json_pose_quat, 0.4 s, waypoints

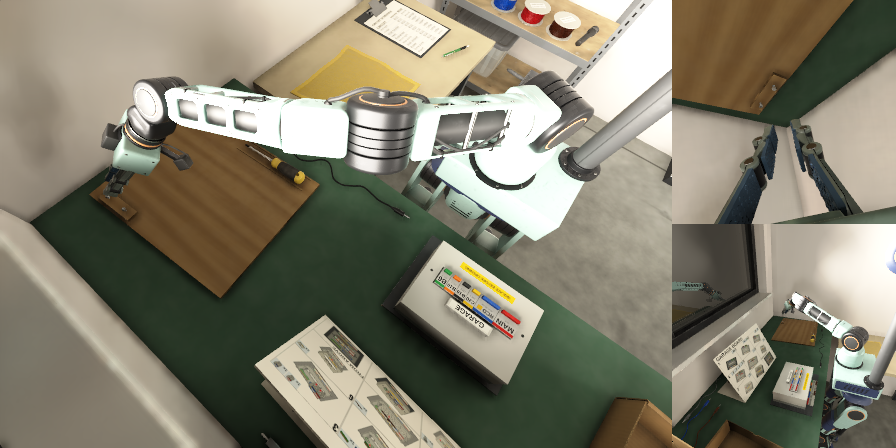R 611 -609 148, 51 -44 -74, 65 76 -1, 22. Base. Camera 614 -38 755, -36 -23 -91, -64 77 6
{"arm": {"position": [0.611, -0.609, 0.148], "rotation": [0.337, 0.319, 0.877, -0.126], "gripper": 0.022}, "base": [0.000, 0.000, 0.000]}

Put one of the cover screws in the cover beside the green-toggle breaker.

{"arm": {"position": [0.616, -0.621, 0.072], "rotation": [0.349, 0.323, 0.870, -0.127]}}
